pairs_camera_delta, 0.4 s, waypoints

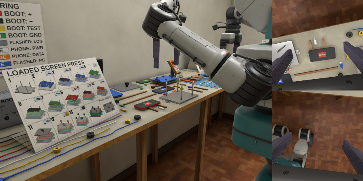R 468 -122 1039, 0 96 29, 75 -19 63, 128. L 142 -124 938, 1 96 28, -75 19 -63, 128. Base. Camera 390, -1 -96 -28

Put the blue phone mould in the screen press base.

R: position x=-2 y=+0 z=+1 rotation rx=-0.1 ry=+0.1 rz=-0.3 | L: position x=-3 y=+1 z=+0 rotation rx=+0.0 ry=+0.1 rz=-0.2 | base forward=+2 left=+0 turn_left=-4.4
